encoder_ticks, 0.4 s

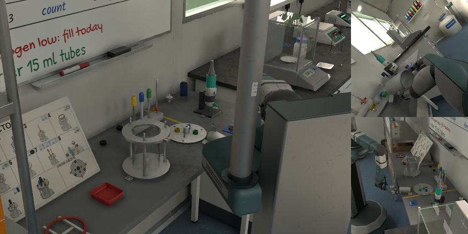R joints 14 94 101 -105 89, 563 -92 28, 92 39 -2, 39 -92 0, 37, tips 15 10 124, 16 82 125, 6 44 74. Torso joints 747. Base. Camera -896 620 956, 85 -28 -45, -30 -95 2
2209,3119,3202,854,3065,37,15,10,124,16,82,125,6,44,74,747,0,0,2048

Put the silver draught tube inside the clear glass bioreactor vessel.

2208,3119,3202,854,3065,18,17,35,121,17,58,122,6,44,71,747,0,0,2048
